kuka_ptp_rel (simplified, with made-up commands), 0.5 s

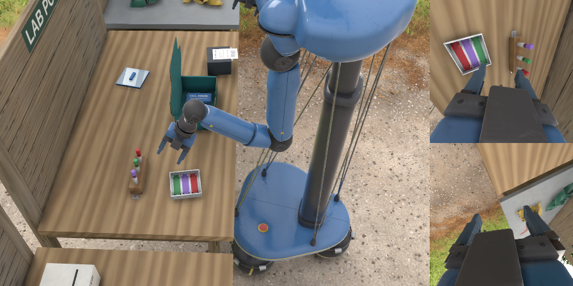R joints 48 4 130 0 -104 -144, 366 -535 213, 33 -37 -87, 94 16 29, 94. L joints 22 -10 136 0 -101 69, 404 346 163, 40 16 -90, 92 -1 40, 66. Torso joints 667. Base. Camera -67 1253 1346, 21 -63 -75, -96 -29 -2

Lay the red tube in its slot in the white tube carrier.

R: PTP_REL {A1 -0.06, A2 0.03, A3 -0.05, A4 -0.05, A5 0.02, A6 0.03}
L: PTP_REL {A1 -0.03, A2 0.05, A3 -0.08, A4 -0.02, A5 0.00, A6 0.02}
SET_base({forward 0.4, left -49.5, turn_left 17.15})
